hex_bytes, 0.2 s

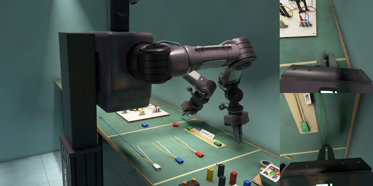R 461 478 1020, 16 97 -17, 87 -6 48, 7. L 282 481 1373, -23 71 67, 95 0 32, 16. Base. Camera 526, 0 25 97, 100 -2 0

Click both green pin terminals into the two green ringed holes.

800800800800800800FFF7CA7F389A800800800DB4800800800
